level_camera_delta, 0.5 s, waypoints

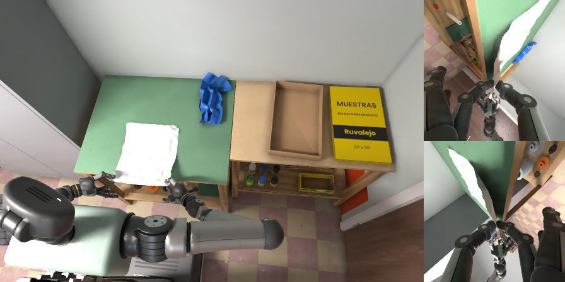R -289 1276 397, -65 45 62, -7 77 -63, 0, tips 0 -5 146, 23 88 140, 0 10 148, -23 88 140. L -556 1278 422, 76 45 47, 6 -77 64, 0, tips 0 9 145, 23 -88 140, 0 -7 149, -23 -88 140. Base. Camera 2150, -6 90 43, 100 6 0

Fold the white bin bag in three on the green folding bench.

R500502504500500500501t500506498i500500500m500489496r500500500 L500502506500500500501t500494497i500499500m500512495r500501501 B490499501
